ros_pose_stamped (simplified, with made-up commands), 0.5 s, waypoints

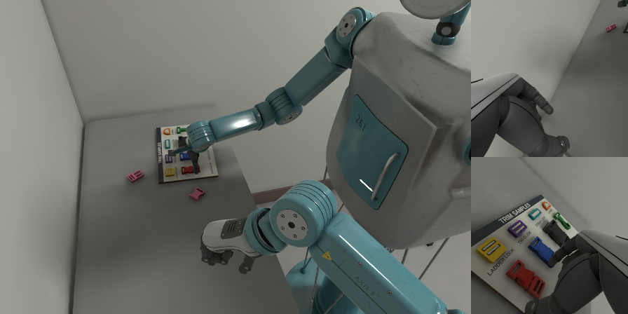R 470 -365 48, 0 0 -100, -6 -100 0, 41, tips 15 8 125, 15 87 126, 6 43 72. L 497 178 311, -1 0 -100, -86 51 0, 25, tips 15 -19 124, 15 -75 126, 7 -43 74. Base. Camera 580 488 852, -21 -71 -67, -96 27 2
right_pose: {position: {x: 0.4701, y: -0.3655, z: 0.0480}, orientation: {x: -1.000, y: 0.030, z: 0.000, w: 0.001}}
right_gripper: {position: 0.0415}
right_thumb: {thumb_x: 0.0151, thumb_y: 0.0084, thumb_z: 0.1245}
right_index: {index_x: 0.0147, index_y: 0.0870, index_z: 0.1257}
right_middle: {middle_x: 0.0062, middle_y: 0.0427, middle_z: 0.0716}
left_pose: {position: {x: 0.4975, y: 0.1783, z: 0.3112}, orientation: {x: 0.496, y: -0.868, z: 0.000, w: 0.003}}
left_gripper: {position: 0.0253}
left_thumb: {thumb_x: 0.0147, thumb_y: -0.0188, thumb_z: 0.1241}
left_index: {index_x: 0.0146, index_y: -0.0749, index_z: 0.1256}
left_middle: {middle_x: 0.0065, middle_y: -0.0433, middle_z: 0.0738}
base: {forward: 0.0000, left: 0.0000, turn_left: 0.000}

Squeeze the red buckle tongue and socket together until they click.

right_pose: {position: {x: 0.4759, y: -0.3676, z: 0.0515}, orientation: {x: -0.965, y: -0.262, z: 0.000, w: 0.000}}
right_gripper: {position: 0.0495}
right_thumb: {thumb_x: 0.0151, thumb_y: 0.0023, thumb_z: 0.1244}
right_index: {index_x: 0.0148, index_y: 0.0905, index_z: 0.1256}
right_middle: {middle_x: 0.0058, middle_y: 0.0431, middle_z: 0.0745}
left_pose: {position: {x: 0.4974, y: 0.1782, z: 0.3112}, orientation: {x: 0.496, y: -0.868, z: 0.000, w: 0.003}}
left_gripper: {position: 0.0251}
left_thumb: {thumb_x: 0.0148, thumb_y: -0.0185, thumb_z: 0.1241}
left_index: {index_x: 0.0145, index_y: -0.0748, index_z: 0.1256}
left_middle: {middle_x: 0.0065, middle_y: -0.0437, middle_z: 0.0732}
